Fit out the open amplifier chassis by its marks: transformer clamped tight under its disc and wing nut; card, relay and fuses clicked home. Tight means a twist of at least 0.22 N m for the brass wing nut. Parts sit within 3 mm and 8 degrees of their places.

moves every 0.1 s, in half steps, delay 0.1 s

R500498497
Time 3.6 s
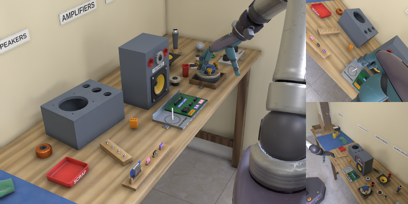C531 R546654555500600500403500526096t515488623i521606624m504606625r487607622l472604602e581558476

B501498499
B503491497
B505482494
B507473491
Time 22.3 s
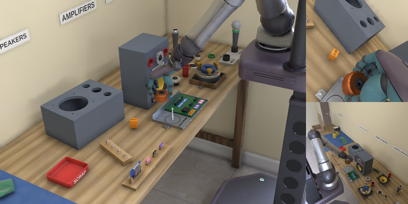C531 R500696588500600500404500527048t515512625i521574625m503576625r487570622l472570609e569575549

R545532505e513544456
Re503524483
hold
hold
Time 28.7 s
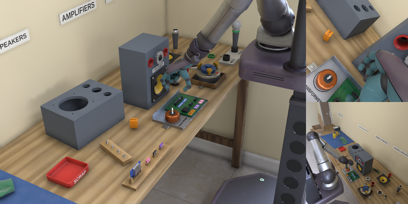C531 R512694602500600500402500521034t516512614i516579612m506544575r490540566l479539560e568576549

R567492626500482500500t501511495i501491498e391530567
R567492626500482500500t501510498i501495500e383536587
R567492626500482500500t500503499i500495500e379538610
R565492628498484501500i500498500e382542632
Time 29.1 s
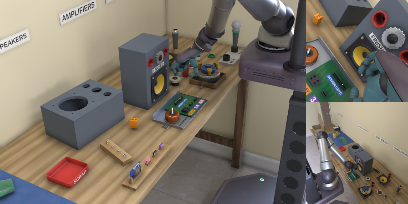C531 R523693623500600501401500510018t517524606i517570607m506544574r490540566l479539560e551580559

R562494630498484501500e391542648
R546494634498486501500t500501500e409544655
R525496636500490500500t500502500i500496499m500500499r500500499e431540649
R494498634i500499500m501500500r499500500e452536627
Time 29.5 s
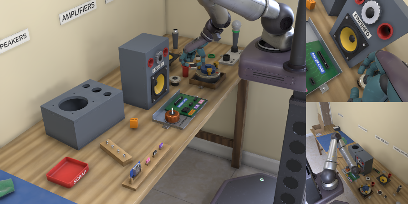C531 R531692645499600500400499501017t517524606i517569608m506544574r490540566l479539560e533587582

R465502627t501505499i501494498m500500499r500500499l500500499e468532603
R433504613t501501500i500501500m500500501r500500501l500499500e478532577
R408506599500500500500e483532556
R392508586r500500501l500500501e485530538
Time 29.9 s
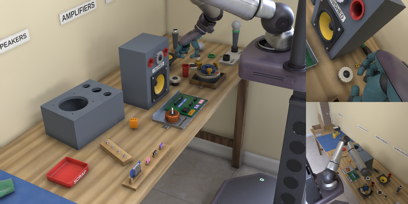C531 R525692665500600500400500500013t517527606i518566607m506544574r490540566l479539559e526593600

R382508576e486532532
R379510571e486534532
R376510568e487536534
R376510568e487540541
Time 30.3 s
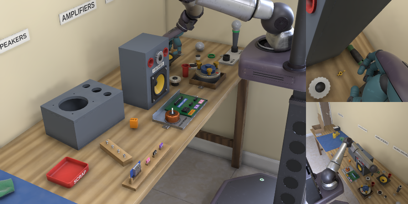C531 R505694678501600500400501499015t518526606i517568607m506544575r490540567l479539560e523598607

R376508568e488546545
R376508568
R376510568
R377514565
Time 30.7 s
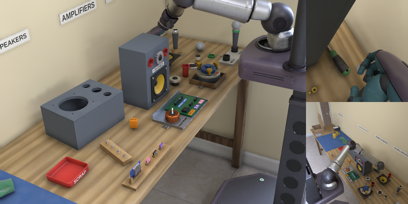C531 R485696690501600500400501499015t518526606i517568607m506544575r490540567l479539560e521605614

R380520565
R389540561
R403558554
R430570537
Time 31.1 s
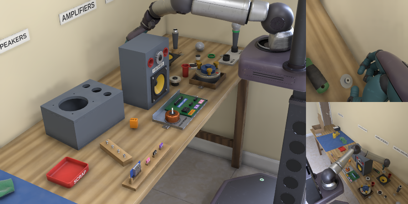C531 R465701700501600500400501499015t518526606i517568607m506544575r490540567l479539560e521614626

R458566520
R481546508
R494524502
hold
